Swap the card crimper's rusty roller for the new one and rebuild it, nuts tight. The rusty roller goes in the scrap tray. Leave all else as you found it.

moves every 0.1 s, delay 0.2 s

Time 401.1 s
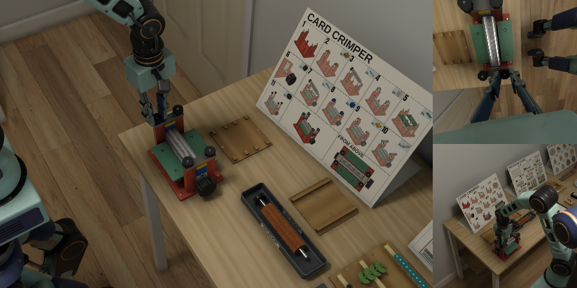C551 R460739460499600499418499443023e407605432

R500501500501550499500
R500501501501531499500
R500501501500511500500
hold
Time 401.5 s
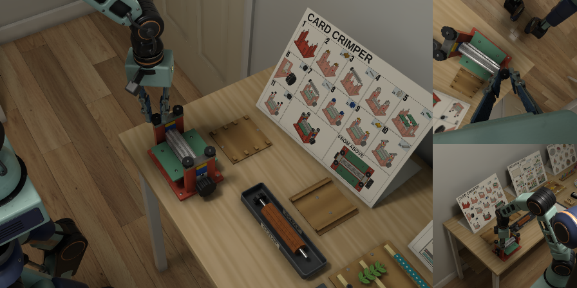C551 R460739460500600500401500515023e404606435

hold
R500501501500500500510
R500501501500500500509
hold
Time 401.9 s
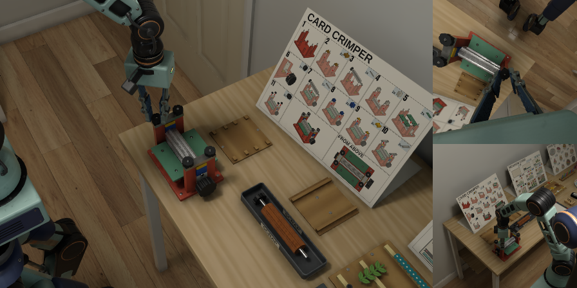C551 R460739460500600500402500519024e404606436

hold
R500500499500495500500
R500500499500475499500
R500500500500453499500
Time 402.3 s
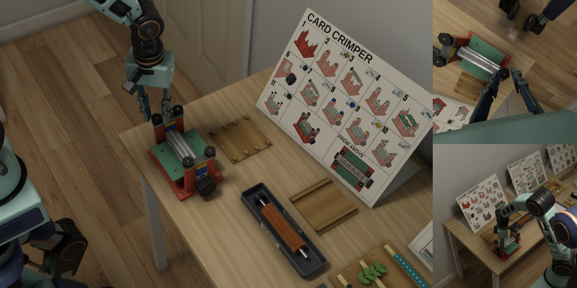C551 R460739461500600500402500518033e404606436

R500499500500444500500
R500499500500442500500
R500500500500442500500
R500500500500442499500
